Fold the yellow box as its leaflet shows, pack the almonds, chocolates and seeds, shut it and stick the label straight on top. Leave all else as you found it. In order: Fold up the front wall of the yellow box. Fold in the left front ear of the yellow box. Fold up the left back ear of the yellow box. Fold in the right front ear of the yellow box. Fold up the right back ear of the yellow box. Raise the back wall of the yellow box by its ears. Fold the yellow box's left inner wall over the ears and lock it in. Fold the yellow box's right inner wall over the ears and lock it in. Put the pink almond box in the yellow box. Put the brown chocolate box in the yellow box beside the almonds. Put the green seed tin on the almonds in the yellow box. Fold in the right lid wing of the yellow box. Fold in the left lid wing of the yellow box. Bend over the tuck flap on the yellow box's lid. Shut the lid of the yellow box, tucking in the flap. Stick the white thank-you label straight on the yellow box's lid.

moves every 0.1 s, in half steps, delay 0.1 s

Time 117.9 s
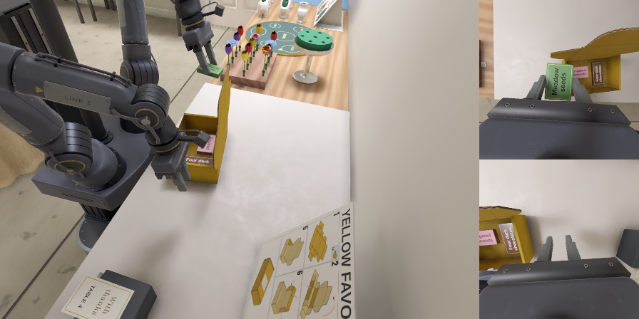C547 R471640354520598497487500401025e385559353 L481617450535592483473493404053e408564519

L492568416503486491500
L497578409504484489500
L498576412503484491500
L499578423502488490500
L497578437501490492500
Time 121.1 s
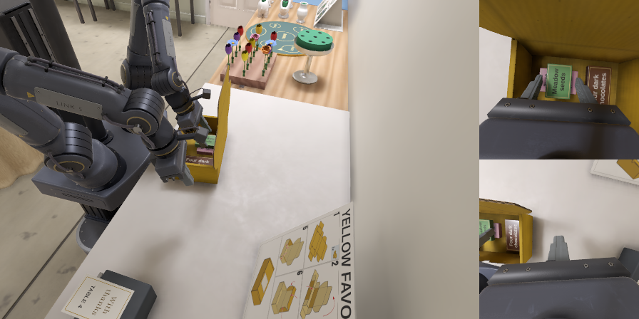C547 R475639355530595506508503400000e383559353 L479662422547588496490500401066e437558480

R511492506504476489500 L492422510
R511492506504478489500 L485434522
R509494505502478488500 L468462548499500502500
R509494505503476486500 L449486571501500504500
R510492508505476487500 L443504579
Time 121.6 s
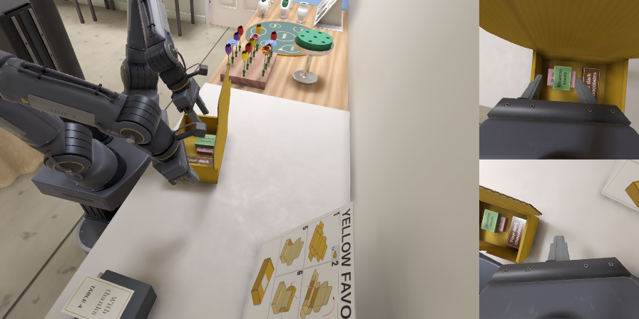C547 R478638356538591516530504405000e382559353 L476646427546589495490500401066e428557496

R511492506504476489500 L449512575501500503500
R511494506502478488500 L475526551501500503500
R509494505502478488500 L500540523
R509494505504476489500 L517550506
R509494503504476489500 L523552500
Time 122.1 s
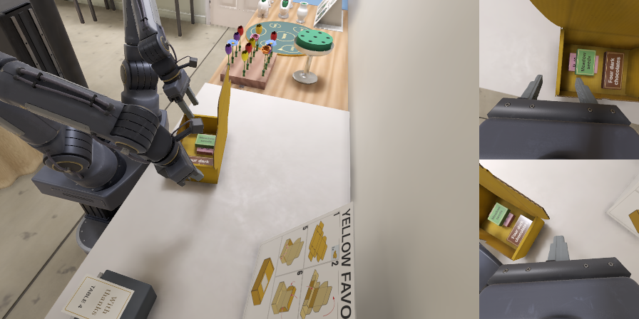C547 R481636358543586527550502413000e383559353 L467651442544590495489500401066e419560509

R508496503502482490500 L522544499
R505496504501486492500 L516534497
R503496503502492494500 L507518498
hold
R497498501500500500500
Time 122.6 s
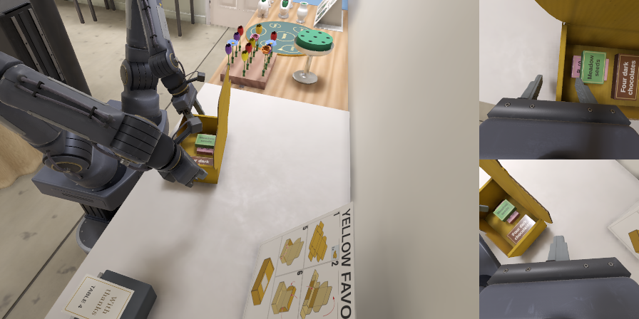C547 R483635359545582536563500422000e385559353 L472661441544590496490501401066e426558500

hold
hold
R499498502
hold
hold
R497498501
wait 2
R499498502
hold
L499500502500500500460
L499500502500500500460
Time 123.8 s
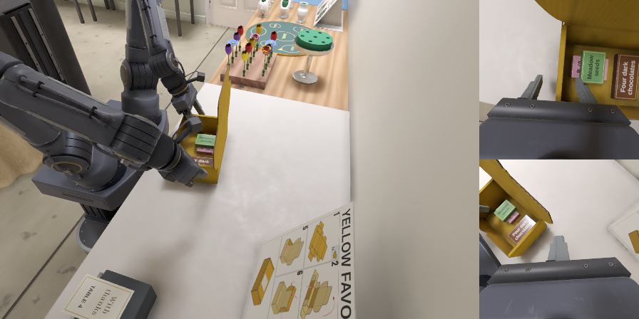C547 R483635359545582536563500422000e385559353 L472661441544590496490500401066e426558500

L499500502500500500460
hold
hold
L498498499500500500460
L498498499500500500460
L497498501500500500472
